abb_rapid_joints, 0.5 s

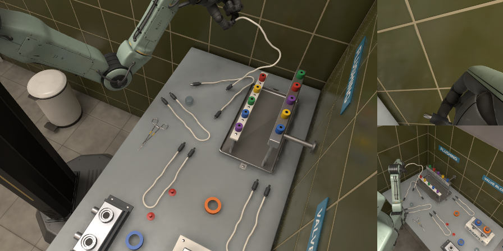R joints -23 34 107 -5 -85 -48, 734 231 1147, 58 -32 -75, 56 83 8, 0, tips 21 42 128, 24 68 131, 8 54 76, -14 52 67. Torso joints 678. Base. Camera 521 -584 1770, 4 55 -83, 100 -7 0
MoveAbsJ [-22.5,34.3,107.4,-4.5,-85.3,-48.3], vmax, fine, tool0;
g_MoveTo 0.0;
Set_thumb [20.9,42.3,128.3];
Set_index [24.4,67.7,131.0];
Set_middle [8.4,54.1,76.1];
Set_ring [-13.7,51.6,67.3];
Set_torso [678.5];
Set_base [0.0,0.0,0.0];

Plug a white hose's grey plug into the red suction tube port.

MoveAbsJ [-14.5,26.5,98.7,2.6,-53.0,-70.7], vmax, fine, tool0;
g_MoveTo 0.2;
Set_thumb [26.8,71.3,109.4];
Set_index [31.3,38.9,109.9];
Set_middle [8.4,53.7,76.3];
Set_ring [-13.7,51.6,67.2];
